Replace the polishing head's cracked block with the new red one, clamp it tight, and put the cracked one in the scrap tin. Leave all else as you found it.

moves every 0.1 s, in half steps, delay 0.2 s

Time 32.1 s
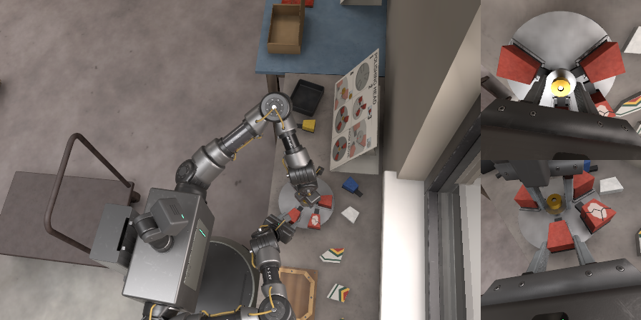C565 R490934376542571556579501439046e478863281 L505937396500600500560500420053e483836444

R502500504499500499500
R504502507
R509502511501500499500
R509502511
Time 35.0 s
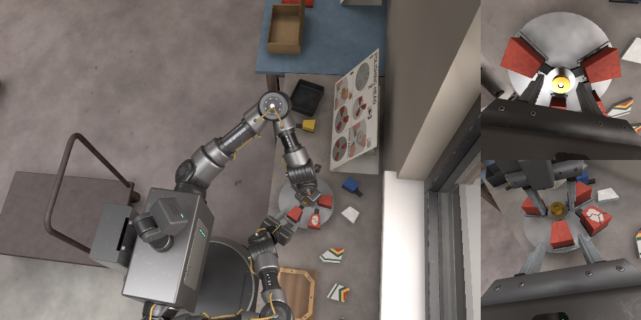C565 R488929375547564561579500439064e478862276 L505935395500600500573500431063e482835444

R482458475e491446489 L500500500500408500500e503508503
R481456476e490444490 L500500500500400500500
R480456475 L500500500500398500500
R480458475 L499500501501398501500
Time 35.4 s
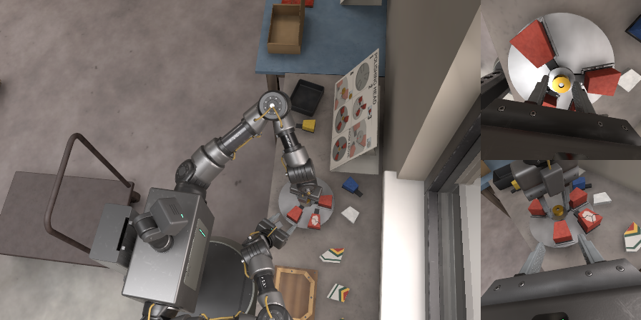C565 R485920370547564561579500439064e476851274 L505935395500600500598500479045e482836445

R481458476 L499500499501398501500e503508503
R483462478 L499500499500396500500
R483464481 L500500500500396500500
R485470483 L500498500500398500500
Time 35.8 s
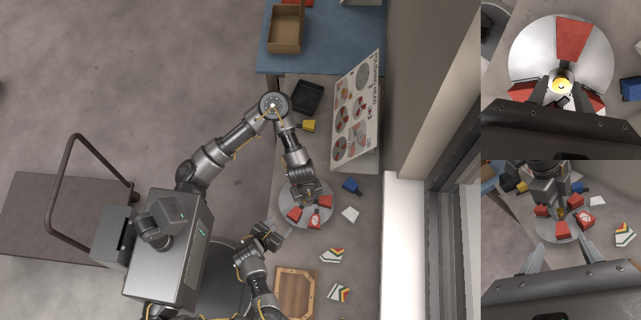C565 R480911364547563561579500439064e474842271 L505935395500600500582500557045e483837445

R490476485 L500498500500400500500e500506503
R493484490 L500500500500416500500
R496488493 L500500500500434500500
R497492497 L500500500500460500500
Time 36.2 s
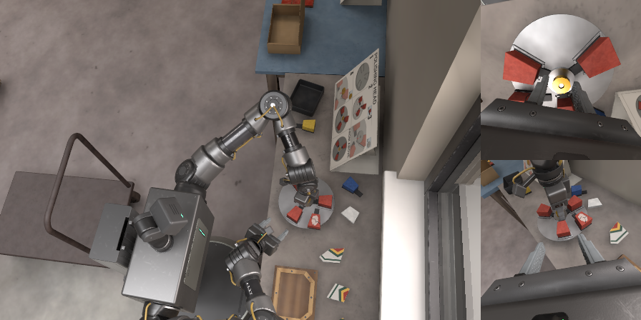C565 R478906362547564561579500439064e472837268 L505935396500600500534500594045e483838446

hold
R499500499
L500500497500500500475
hold
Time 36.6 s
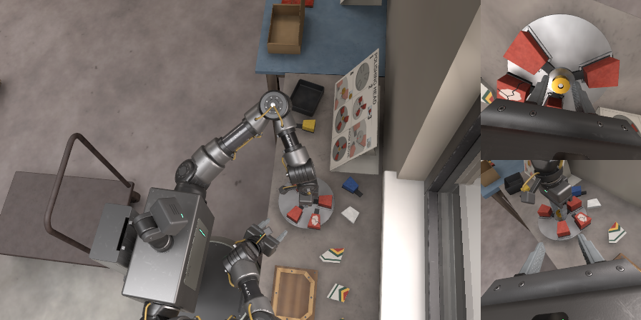C565 R477905361547564561579500439064e471835268 L505935396500600500510500599045e483838446

L500500500
hold
hold
hold
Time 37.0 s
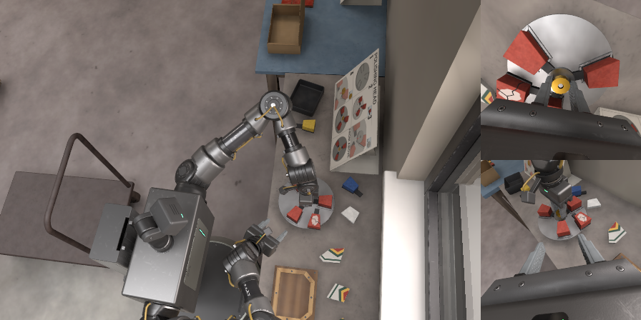C565 R477905361547564561579500439064e471836268 L505935396500600500510500600032e483838445

L499500499500526500500e500504503
L499500499500556500500
L499500499500584500500
L499500499500600500500
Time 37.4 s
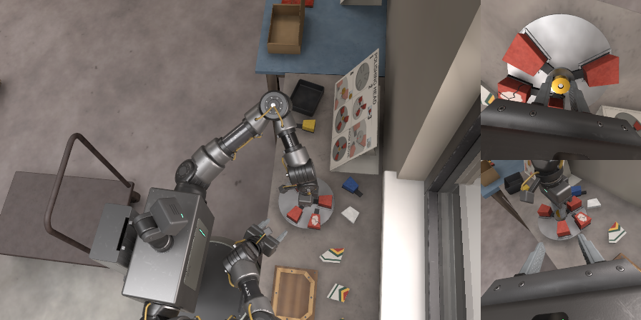C565 R477905361547564561579500439064e471836268 L505935396500600500527500596032e483838446

L500500497500610500500e500498500
L500500497500612500500
L500500497499610501500
L500500497499610501500
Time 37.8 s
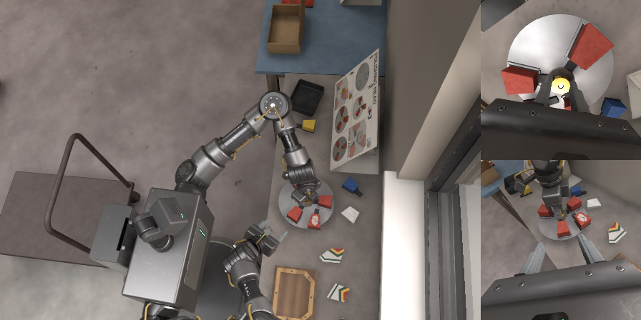C565 R477905361547564561579500439064e471836268 L505935396500600501585500553032e483837445

L497500497499612501500e499496499
L497500497499612501500
L497500497499612501500
L497500497500610500500e500496497
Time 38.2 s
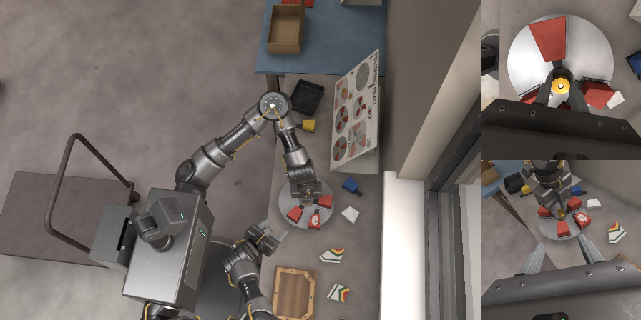C565 R477905361547564561579500439064e471836268 L505935396500600500595500468032e482836444

L497500497501610501500
L497500497501612501500
L497500497500612503500e500494497
L497498497500610503500
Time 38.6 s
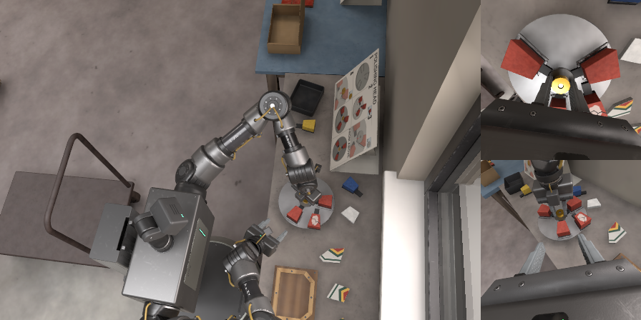C565 R477905361547564561579500439064e471836268 L505935396501600500545500411032e482834443

L496498499501612501500
L496498499500612500500
L496498499500610500500e499496499
L496498499500610500500
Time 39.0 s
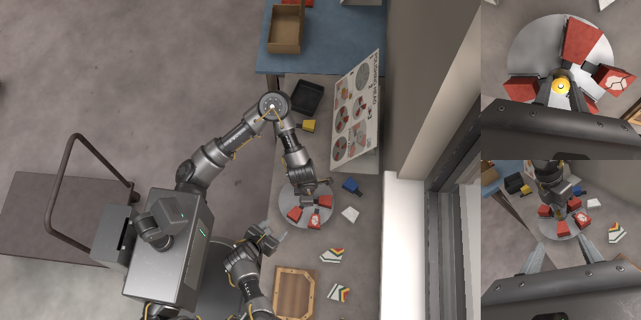C565 R477905361547564561579500439064e471836268 L505935396500600500469500405032e482832442

L496498499500610500500
L497498500500612500500
L497498500500612500500e498494496
L497498500500610500500
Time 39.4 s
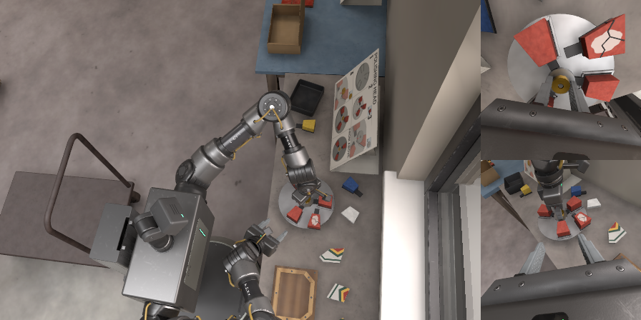C565 R477905361547564561579500439064e471836268 L505935395500600500416500446032e482831441

L497498500500610500500
L497498500500610500500e500494494
L497498500500610500500
L497498500500606500500
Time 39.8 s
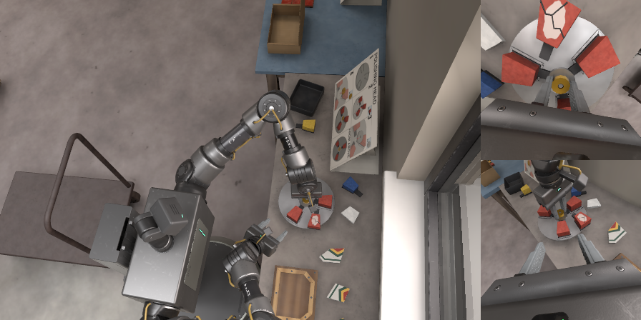C565 R477905361547564561579500439064e471835268 L505935395500600500402500522032e481830440

L499498501500592500500
L500498500500578500500e500498497
L500498500500570500500
L500498500500566500500
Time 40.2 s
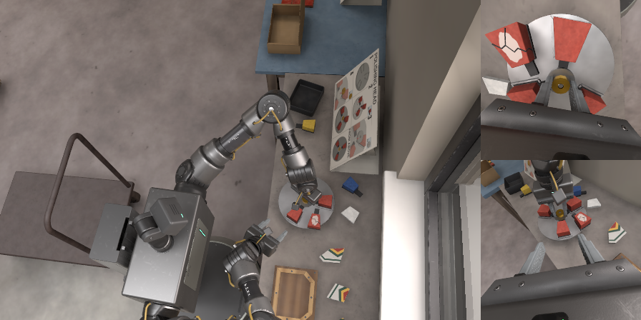C565 R477905361547564561579500439064e471836268 L505935396500600500436500576032e481828440

L500498500500544500500
hold
L499498499500508500500
hold
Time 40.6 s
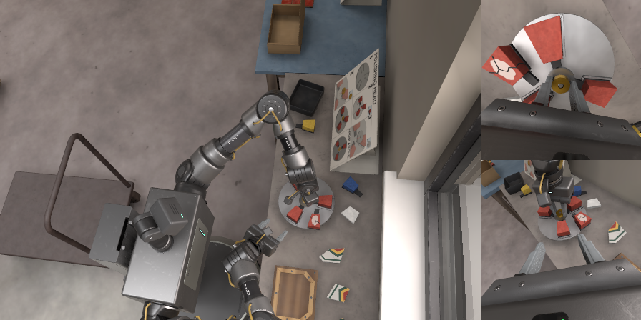C565 R477905361547564561579500439064e471836268 L505935396500600500460500592032e481828439

hold
L499498499500504500516
hold
hold
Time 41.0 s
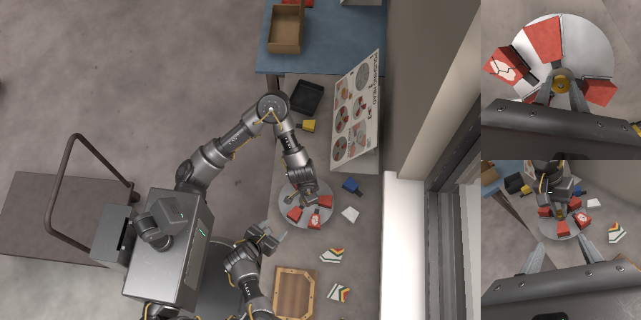C565 R477905361547564561579500439064e471836268 L505935396500600500460500592032e481828439

hold
L499500501500482500500
L500500500500444500500
L500492500500436500500
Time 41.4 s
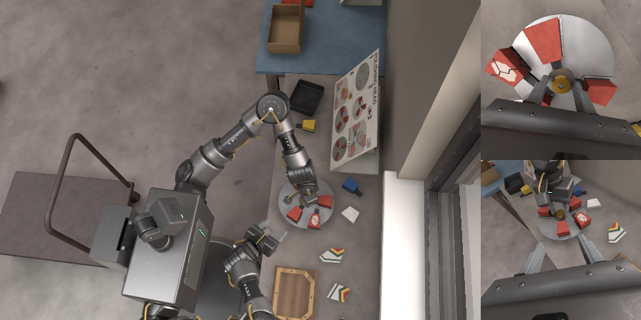C565 R477905361547564561579500439064e471836268 L505935396500600500453500588048e481828439

L500476500500462500500e490492504
L500460494499486501526e483484512
L503450489493492504500
L504458482485486510500
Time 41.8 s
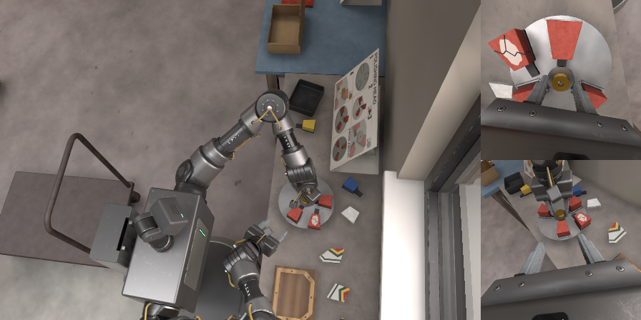C565 R477905361547564561579500439064e471836268 L505931395500600499433500574048e479826440

L507476476479480513500
L508494472475478515500
L509504470475478515500
L509506467473478516500
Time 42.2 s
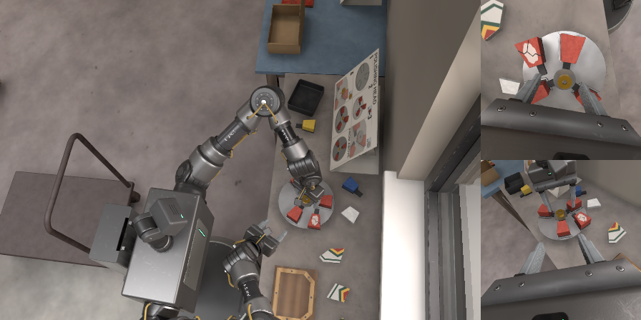C565 R477905361547564561579500439064e471836268 L506925390491598483423504563074e477827445

L508506469473476516500
L508504469473476513500
L508504469473476513500
L509506470475476515500
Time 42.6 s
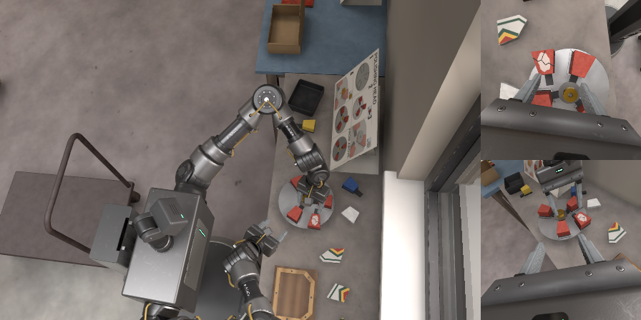C565 R477905361547564561579500439064e471836268 L508926383486592464413506549074e477835451

L511506469473476516500e500534520
L511504469475478515500e499526516
L511502471476480513500e499520513
L508502477479482510500e497520514
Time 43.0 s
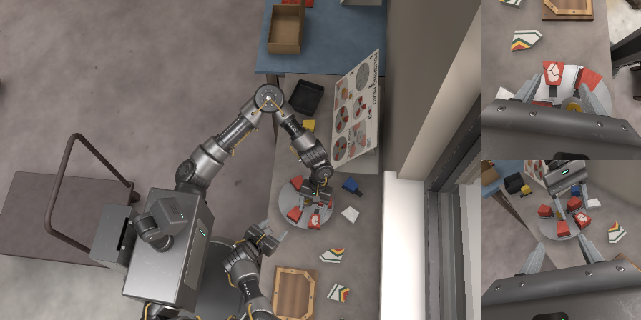C565 R477905361547564561579500439064e471836268 L510927378483584448406503535074e478841455

L505502483483486509500e497516511
L503502489489490506500e497510509
L503500491493494504500e500500500
L503498494496496502500
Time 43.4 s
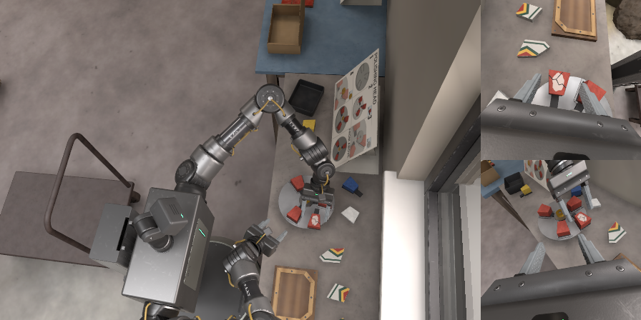C565 R477905361547564561579500439064e471836268 L511928374484576437403500525074e477844457

hold
L500500500
hold
hold
L497510492
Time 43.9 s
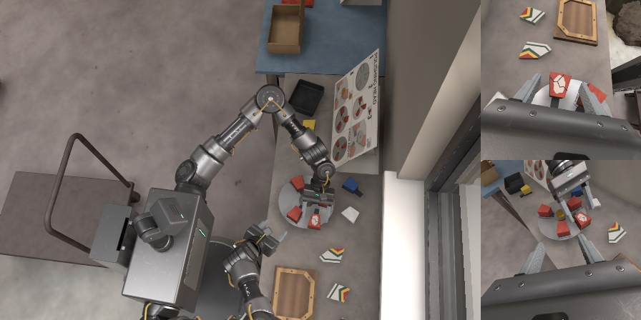C565 R477905361547564561579500439064e471836268 L512928373485574435403500523074e477844457

L497520483500498500500e511502488
L495528476e518500478
L497530475500498500500e519504477
L495528476
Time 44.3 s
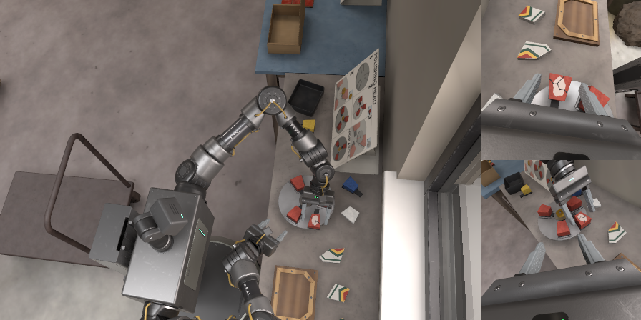C565 R477905361547564561579500439064e471835268 L511932370485574435402500522074e480845454

L494522480
L497512489
hold
hold
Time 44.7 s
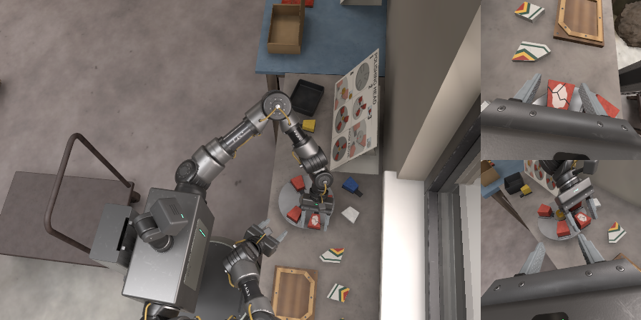C565 R477905361547564561579500439064e471836268 L510936367485574435402500522074e483847451

L500498500500500500462
hold
hold
hold
hold
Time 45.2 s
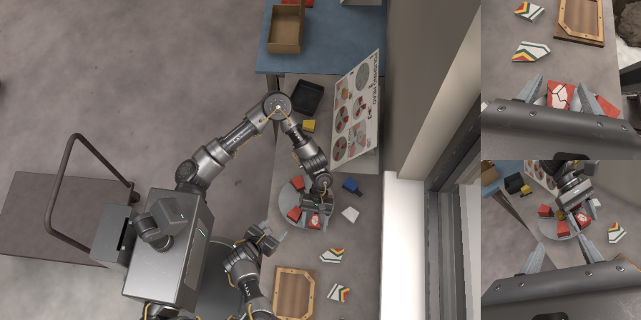C565 R477905361547564561579500439064e471836268 L510936367485574435402500522047e483847451

hold
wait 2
L498482496
L498460493
L497434489
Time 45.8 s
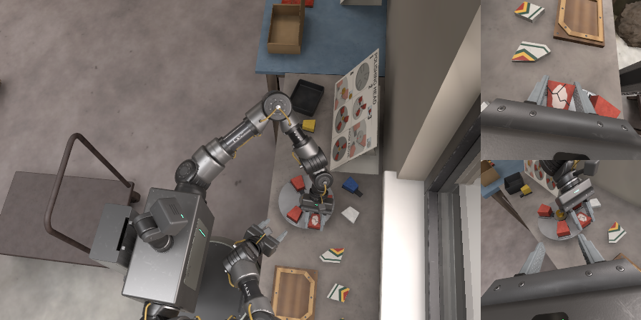C565 R477905361547564561579500439064e471836268 L510935366485574435402500522046e482846451

L497422492500496500500
L499428518500486500500
L503446549500474500500
L505472576500466500500
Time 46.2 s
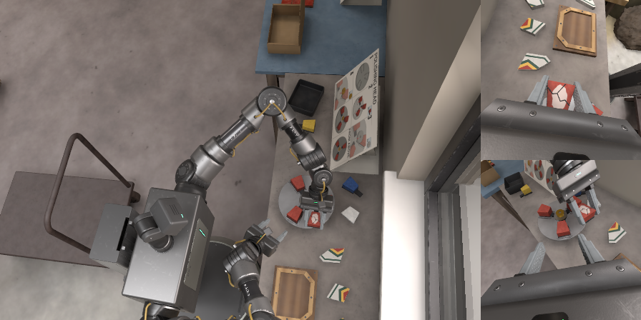C565 R477905361547564561579500439064e471836268 L510921366488575434402500517046e477838454

L506494592500462500500
L506506597500460500500e424536582
L508508596500458500500
L508508596500460500500
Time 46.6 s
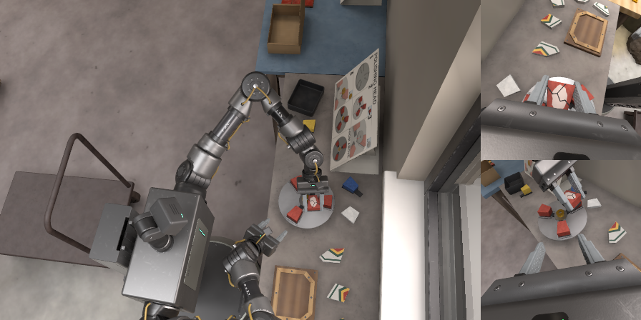C565 R477905361547564561579500439064e471836268 L511918384506574433400500491046e462841470

L508508596501460501500
L506508597501460501500
L508508599500460500500
L508508599500458500500
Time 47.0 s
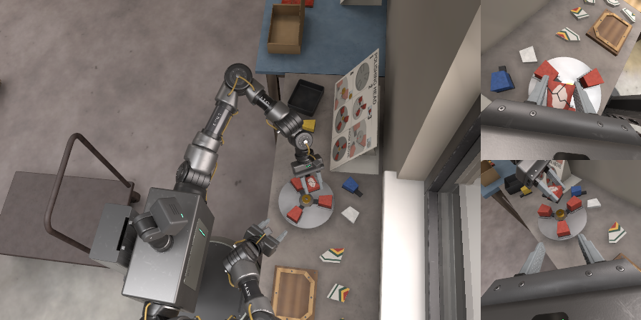C565 R477905361547564561579500439064e471836268 L513920404524574437407500463046e446852483

L508508602501458501500
L506508600503460500500
L506508600503460500500e451614511
L505510602501458501500
